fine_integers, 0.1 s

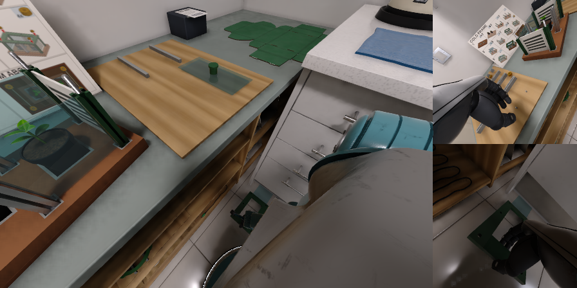R 240 -243 123, -1 43 -90, 1 -90 -43, 31, tips 16 23 125, 24 68 125, 7 69 125. L 380 458 942, 0 1 -100, -96 29 0, 20, tips 15 -30 124, 24 -65 125, 7 -65 125. Base. Head -47 54. Camera 269 -53 1052, 40 -43 -81, -73 -68 0
23952,-24336,12291,-26941,-193,42,3069,1561,2288,12460,2437,6842,12528,705,6871,12504,38010,45828,94248,-18652,25211,53,2027,1500,-2952,12422,2387,-6488,12514,661,-6470,12508,0,0,0,-8165,9430

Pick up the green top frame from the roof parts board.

23948,-24485,12388,-26986,-200,37,1588,1901,5694,11257,2169,4963,11923,583,5166,11801,38008,45832,94246,-18651,25212,52,2042,1548,-2931,12383,2389,-6481,12516,663,-6464,12511,-3,-19,1,-8160,9416
